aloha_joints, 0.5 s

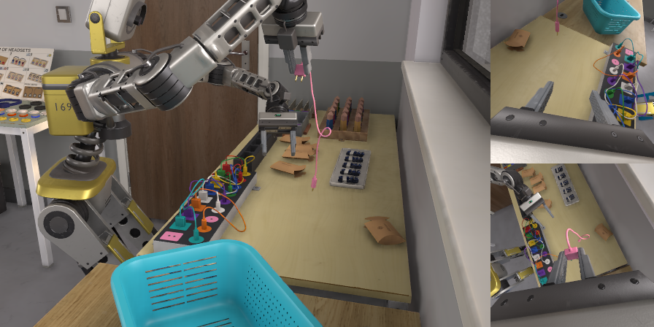R joints 107 46 -63 63 -75 107 -36, 520 -286 1166, 23 46 -86, 90 -44 0, 22. L joints 83 31 -91 84 -56 47 -54, 499 -21 891, 0 -78 -63, -100 0 0, 70. Torso joints 332. Base. Camera 405 -1307 1320, 0 94 -34, 100 0 0
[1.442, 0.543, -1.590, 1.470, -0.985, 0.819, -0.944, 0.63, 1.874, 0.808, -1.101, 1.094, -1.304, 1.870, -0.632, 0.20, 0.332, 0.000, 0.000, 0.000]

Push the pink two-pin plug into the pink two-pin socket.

[1.408, 0.494, -1.575, 1.441, -0.983, 0.782, -0.956, 0.63, 1.879, 0.682, -1.008, 0.968, -1.147, 1.922, -0.801, 0.00, 0.332, 0.000, 0.000, 0.000]
